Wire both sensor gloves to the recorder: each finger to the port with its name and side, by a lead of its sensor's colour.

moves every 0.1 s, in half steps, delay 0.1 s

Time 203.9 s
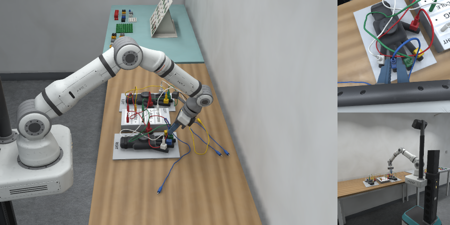C530 R502740614444582512523501597010e463636583

hold
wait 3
R500502500
R500506502
R500510502
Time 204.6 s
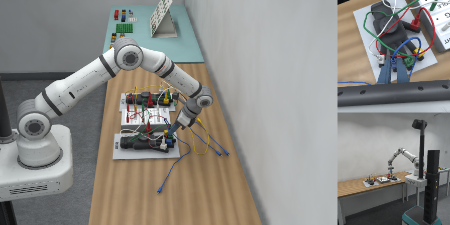C530 R502740614444582512523501597010e464637583

R498510500
R498510500
R500510500
R500512500
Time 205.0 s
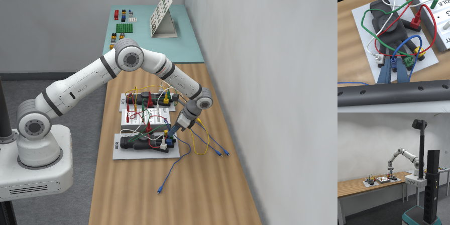C530 R502742614444582512523501597010e464638583

R500512498
R500512500
R500512500
R500514500
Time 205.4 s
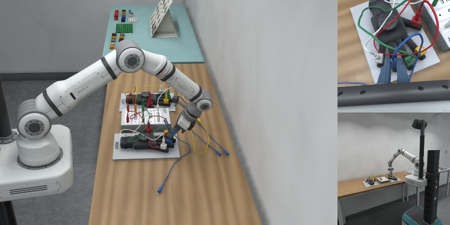C530 R502744614444582512523501597010e465640584

R500514500
R500518500
R500522500
R500522500
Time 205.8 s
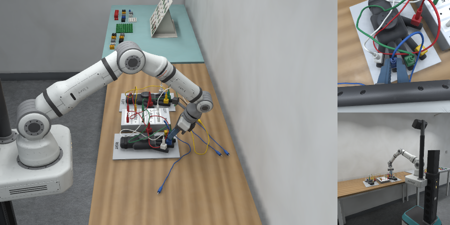C530 R502746614443581512523501597010e466641584

R500522500
R500528500
R500530500
R500500502500500498500
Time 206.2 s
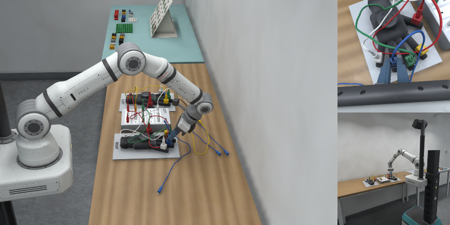C530 R502747614443581513523501597011e467642584

hold
hold
hold
hold
